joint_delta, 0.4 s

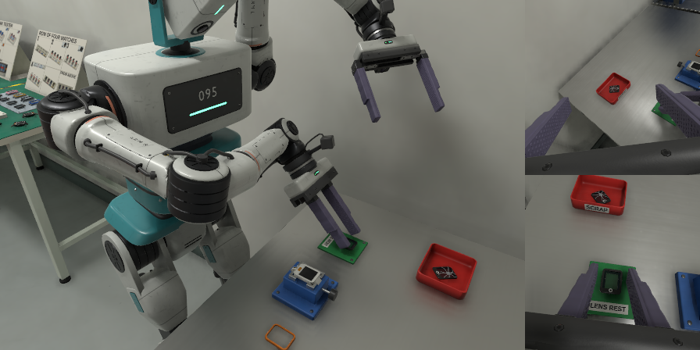R joints 85 -5 -99 104 -140 94 105, 451 114 35, 69 9 -71, 12 -99 0, 44. L joints 169 -16 138 126 -100 -68 59, 458 272 279, 66 -41 -63, -59 -80 -10, 128. Torso joints 316. Base. Camera 726 -462 556, -58 63 -52, 73 68 1

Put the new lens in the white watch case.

R497501496500496498502500 B500500500
